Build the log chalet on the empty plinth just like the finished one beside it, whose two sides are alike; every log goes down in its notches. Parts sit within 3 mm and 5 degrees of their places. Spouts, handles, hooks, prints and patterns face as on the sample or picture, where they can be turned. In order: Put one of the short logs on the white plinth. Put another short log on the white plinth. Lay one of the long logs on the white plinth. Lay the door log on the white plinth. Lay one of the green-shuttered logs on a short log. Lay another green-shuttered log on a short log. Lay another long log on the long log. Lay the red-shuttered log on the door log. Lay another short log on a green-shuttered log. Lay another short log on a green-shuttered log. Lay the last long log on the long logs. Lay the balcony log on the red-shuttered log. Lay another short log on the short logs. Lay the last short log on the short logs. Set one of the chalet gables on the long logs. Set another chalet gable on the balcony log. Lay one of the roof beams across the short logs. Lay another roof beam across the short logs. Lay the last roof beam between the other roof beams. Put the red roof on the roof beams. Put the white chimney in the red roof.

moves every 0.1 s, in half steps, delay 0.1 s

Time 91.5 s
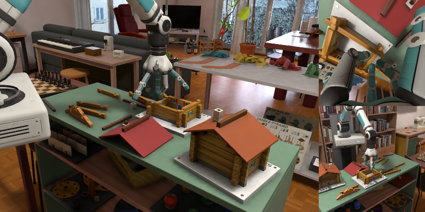C523 R494594494501600499448501586026t500479647i613464629m512517647r488517647l387463629e440471435

R405510528500536502500
R405510528502536502500
R405510528502536500500
R405508528502536500500
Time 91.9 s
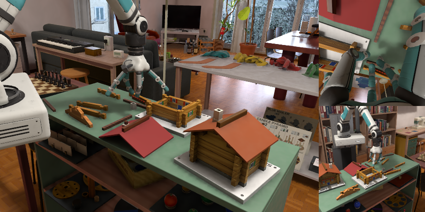C523 R473596501500600499474501596026t500479647i613464629m512517647r488517647l387463629e431468438

R405510528502534502500
R405510528502534502500
R404510530500536500500
R405510528500536500500
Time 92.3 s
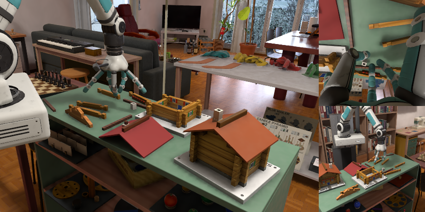C523 R452598509500600500500500600026t500479647i613464629m512517647r488517647l387463629e423466441

R407514529502536500500
R416522524502534502500
R429532521502528502500
R453538513502520500500
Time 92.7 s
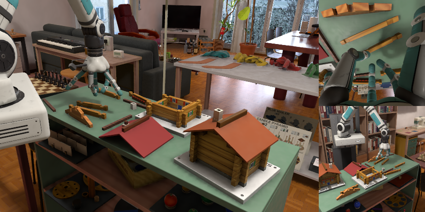C523 R433602515500600500526500597026t500479647i613464629m512517647r488517647l387463629e415467445

R472538507500514500500
R487530502500508502500
R496522499
hold
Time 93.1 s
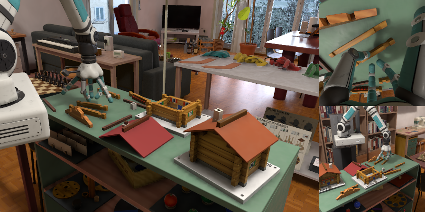C523 R428609517500600500534500594026t500479647i613464629m512517647r488517647l387463629e413471450

hold
hold
R500514498
R500526498
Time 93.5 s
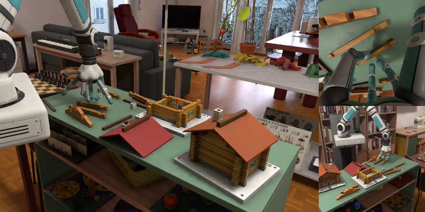C523 R428611517500600500534500594026t500479647i613464629m512517647r488517647l387463629e413472452

R498528498
R498522500t500502500m499498500r501498500
R498514498t500505500m497496500r503496500
R500508498t500505500m497496500r503496500
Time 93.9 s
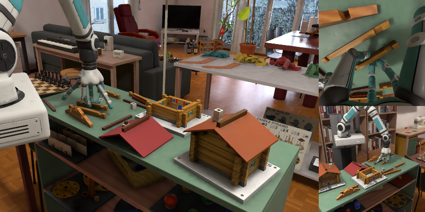C523 R428615517500600500534500594024t500480647i613464629m512516647r488516647l387463629e414475454

R500504498t500505500m497495500r503495500
Rt500505500m497495500r503495500
Rt500507497i498500502m496495497r504495497l501501502
Rt500513492i494501505m493490493r507490493l503502503
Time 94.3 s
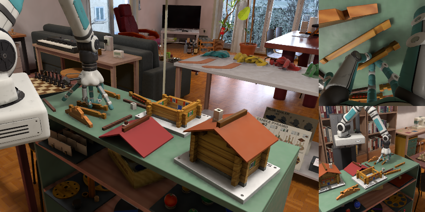C523 R428616517500600500534500594013t500486647i613464629m508512647r492512647l387463629e414475455

R498498498t500515490m493489491r507489491l506502505
R498484498t500512492i494502505m495491494r505491494l506502505
R505470497t500514492i494502505m494490494r506490494l506502505
R526460491500492500500t500516491i494502505m493488493r507488493l506502505
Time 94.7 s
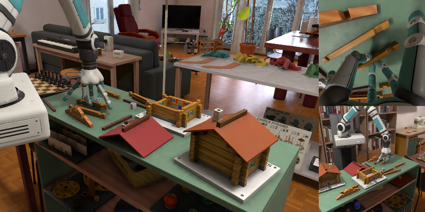C523 R428614517500600500534500594010t500487646i607465634m507511646r493511646l393465634e414474454

R551456488500484500500t500518490i494502505m492487492r507487492l506502504
R566466486500474500500t500517489i494502504l506502504
R568478487500466500500t500516490i494502504m493488492r506488492l506502504
R568484487500462500500t500515491i495502503m495489493r506489493l507502504
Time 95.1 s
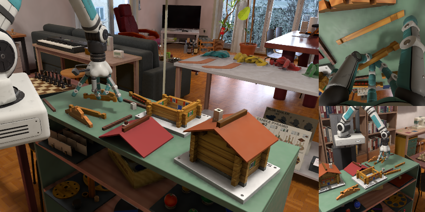C523 R439606515499600500520500598010t500487646i600467640m507511646r493511646l400467639e417470448

R568484487500462498500t500514492i495502503r505489494l507502504
R568484487500464498500t500513492i495502503m496489494r505490494l507502504
R568484487500464498500m496490494r504490494l506502503
R568486487500462500500i497501502
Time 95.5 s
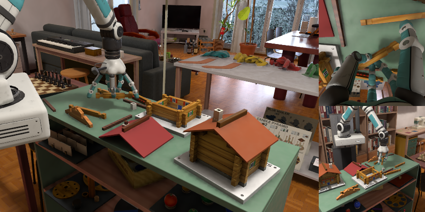C523 R456601512500600500488500599010t500487646i594470643m507511646r493511646l408470644e424470445

R568486485498462500500t500512493r504490495
R568486485500464498500m496491495
R568486487500464498500
R568484487500462500500i501500499m497491495r503491495
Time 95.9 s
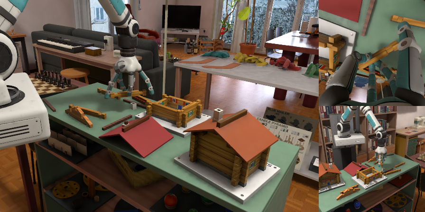C523 R469599510500600500464500593010t500487647i592470644m507511646r493511646l411471645e429470443

R568484487500462500500
R568486485500464498500i500500499
R568486485500464498500i498500500
R564490486500464500500i497501501
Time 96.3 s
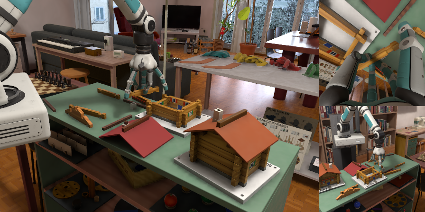C523 R484595507500600500439500580010t500487646i592470644m507511646r493511646l411471645e435472442

R559494489500468500500
R549502489500476498500
R538508491500482498500
R524512492500488500500
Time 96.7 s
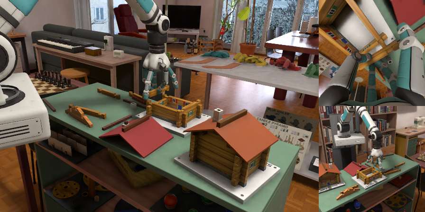C523 R496595505500600500424500565010t500487646i590471645m507511646r493511646l411471645e441475441

R511514496
R503512496500500498500
R500504498500500498500
Rm498491495r502491495
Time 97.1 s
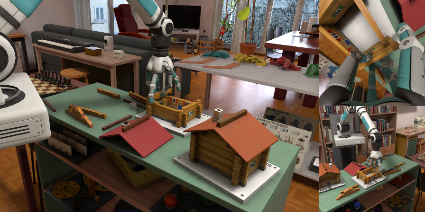C523 R499597504500600500421501562010t500487646i590471645m507511646r493511646l411471645e443477442

hold
hold
R500506498
R500512498498500498500m498490495r502490495
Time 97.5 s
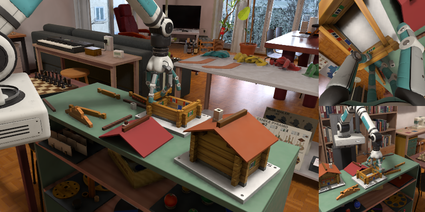C523 R499597505501600500421501562010t500487646i590471645m507511646r493511646l411471645e443477442

R498514498t500513492
R498514498
R499514496
R499512496t500510494m498492496r502492496
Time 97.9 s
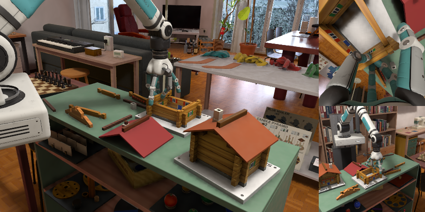C523 R499600505502600499421502561010t500487646i590471645m507511646r493511646l411471645e444479443

R499508496t500503498m499497499r501497499
R500506498t500499500m500501500r500501500
Rm501501500r499501500
hold
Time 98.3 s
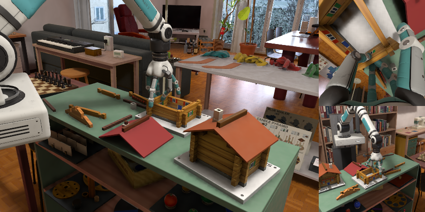C523 R499602505501600499421502561013t500485647i590471645m508512646r493512646l411471645e444479444

Rt500499500m501501500r499501500
Rt500497500m502502500r498502500
Rt500493500i508497496m505506500r495506500l492498496
Ri513496493l487496492
Ri513496492m503504500l487496492
R498498498i513496491l487496491
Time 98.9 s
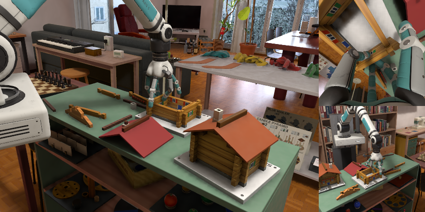C523 R499602505501600499421502562026t500478647i598468640m512517646r488517646l403468640e444479444

R498484498i511496491r499500500
R494470497500502500500i509497493l493498495
R474460495500508500500l495498496
R453460493500518500500t500502499i503499497m500499500r501499500l495498496
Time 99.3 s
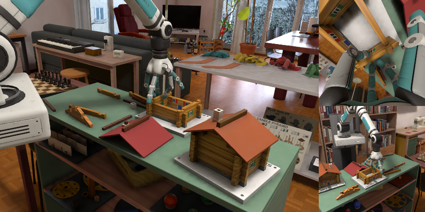C523 R498597504501600499422502563028t500478647i611464631m513518646r487518646l392465633e441476442

R440476492498528500500t500503498i500500499m499499499r501499499
R436494492498534500500t500506497i498501502m497496498r503496498l502501502
R434506493498536498500t500499500i502499498m500501500r500500501l499500499
R434508493498536498500t500502499i502499498m499498499r502498499l501500501
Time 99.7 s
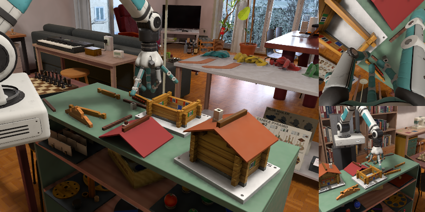C523 R485593504502600498437503578022t500482645i609465633m511516645r489516645l389464631e434470439

R434510493498536500500t500505498i499500500m497496498r503496498l504501503
R436510494498536500500t500509496i495502504m495493497r505493496l506502505
R436510492498536500500i494502505l506502505
R436510492498536500500t500494504i503499498m503504503r497504503l495499496
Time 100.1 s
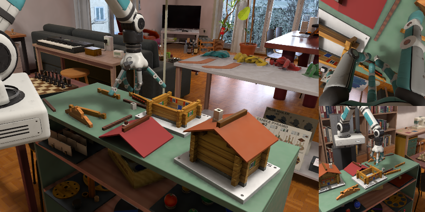C523 R473595503503600496458505591015t500486643i606465635m509513644r491513644l392465633e429468439

R434510493498536502500t500491505i506498495
R434510493498538502500i507498494
R436508494498538500500l498499498
R436508492498536500500
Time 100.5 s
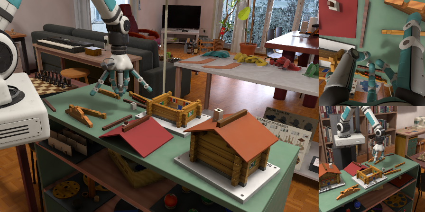C523 R458597502501600493485507599023t500480646i606465635m511516646r489516646l388464630e424466439

R436510492500536502500i504499496
R436512494500536502500i503499497
R436514494498536502500i504499496
R438518492498536502500
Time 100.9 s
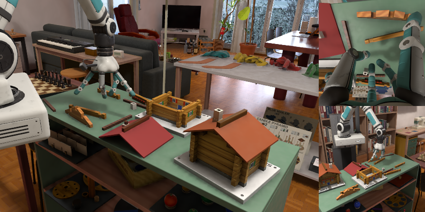C523 R445599501499600492512508599025t500479647i606466635m512517647r488516647l388464630e419465439

R446524493498534502500
R456530493498530502500
R470534496500524500500
R480534496500518500500
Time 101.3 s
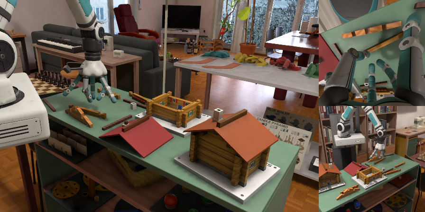C523 R432604500496599491539510592025t500479647i606466635m512517647r488516647l388464630e415466443

R491528496500512502500
R496520497
R498512498
hold
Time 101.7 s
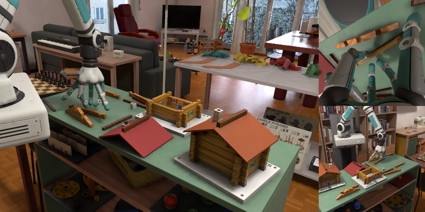C523 R430610500495599491545511588025t500479647i606466635m512517647r488516647l388464630e416468446

hold
hold
R500512498
R501522496
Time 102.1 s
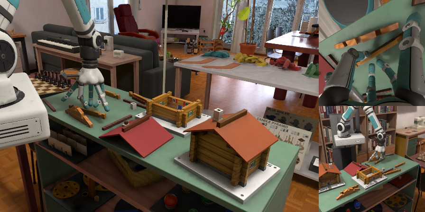C523 R430610500495599491545511589025t500479647i606466635m512517647r488516647l388464630e416468446

R499526496
R498520498t500502500i507497494m499498500r501498500
R500514500t500506500m497496500r503496500
R500508498r503495500
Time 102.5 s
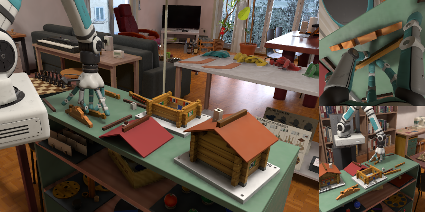C523 R430615500495599491545511589024t500480647i608465634m512516647r488516647l388464630e416470449

Rt500506500m497495500r504495500
Rm498497500r502498500
Rt500507496i501500499m496495497r504495496l501500500
Rt500514491i498501502m493490493r507490492l503501503
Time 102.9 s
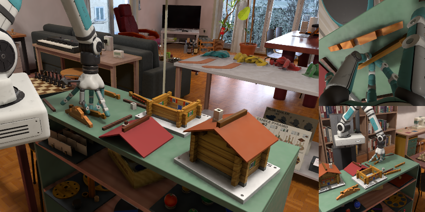C523 R430615500495599491545511589014t500485648i611464631m509512647r491512648l388464630e417471449

R498498498t500514491i494502505m493489492r507489492l506502505
R498486498i493502506m494490493l506502505
R503468496t500515490i493502506m493488492r507487492l506502505
R522450492500502500500t500516490i494502505m493487492l506502505
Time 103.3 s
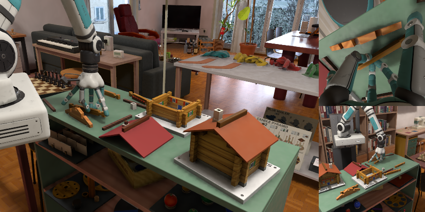C523 R430613500495599491545511589010t500487646i605466636m507511646r493511646l393465635e416470448

R545440487500504498500t500517490r507486492l506502505
R573450480502504498500m493487491l506502504
R592466475502506498500
R603476475502508498500t500516490m494487492r506487492
